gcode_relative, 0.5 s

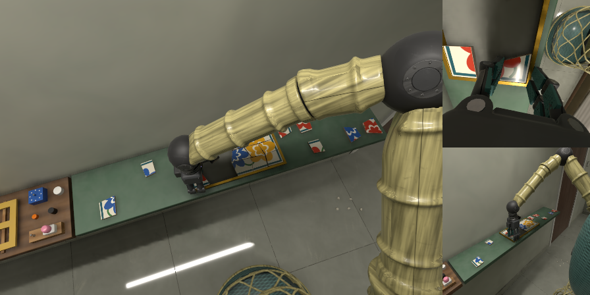R 601 45 32, 0 0 -100, -96 27 0, 57. Base. Camera 320 42 856, 39 -13 -91, -39 -92 -4

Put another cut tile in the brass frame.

G91 G1 X4.5 Y-51.7 Z23.5 A0.0 B-0.1 C12.5 S62.1
